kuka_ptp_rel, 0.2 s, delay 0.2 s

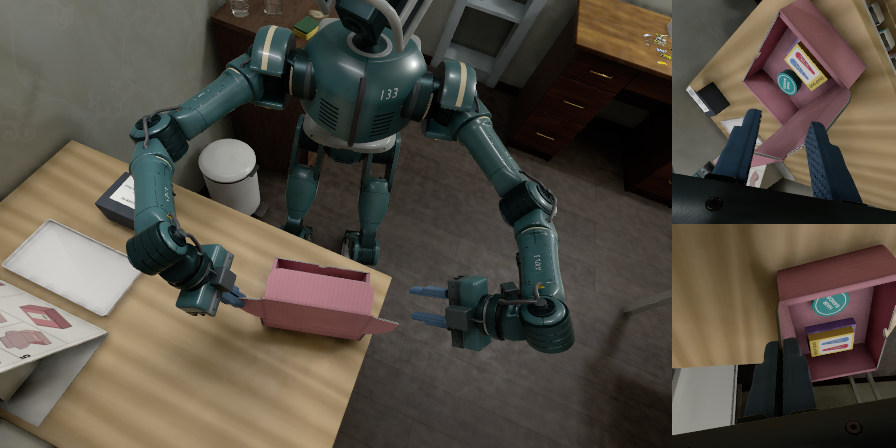R joints 88 33 -68 64 -79 93 -56, 582 -165 971, 0 44 -90, -100 0 0, 2. L joints 88 31 -62 53 -61 106 -29, 549 167 1024, -25 -66 -71, 81 26 -53, 36. Torso joints 301. Base. Camera 770 -29 1632, -51 3 -86, -13 98 12

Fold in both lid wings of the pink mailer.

R: PTP_REL {A1 0.19, A2 0.34, A3 -1.37, A4 0.29, A5 0.78, A6 -1.00, A7 -0.19}
R: GRIP(3.9)
L: PTP_REL {A1 0.80, A2 0.85, A3 -1.04, A4 5.59, A5 -5.79, A6 -3.86, A7 -8.39}
SET_torso({t1 4.4})
